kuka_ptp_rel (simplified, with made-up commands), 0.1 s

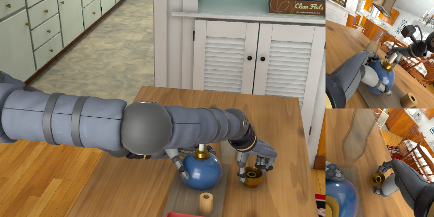R joints 92 54 -117 70 -99 32 -150, 666 -426 32, 1 0 -100, 100 -5 1, 47, tips 15 15 124, 24 77 125, 6 77 125, -9 40 59, -21 40 54. L joints 50 -15 -82 57 -31 -33 155, 567 -330 59, 23 -91 -34, -97 -20 -13, 96, tips 16 16 122, 22 -95 126, 5 -102 125, -12 -100 121, -26 -93 108. Torso joints 684. Base. Camera -109 -1003 719, 56 69 -46, 77 -63 0

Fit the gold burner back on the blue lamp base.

R: PTP_REL {A1 0.31, A2 0.12, A3 0.07, A4 0.23, A5 0.00, A6 0.33, A7 0.00}
R: GRIP(32.4)
L: GRIP(84.6)
L: SET_little({little_x -1.5, little_y -0.4, little_z 0.0})
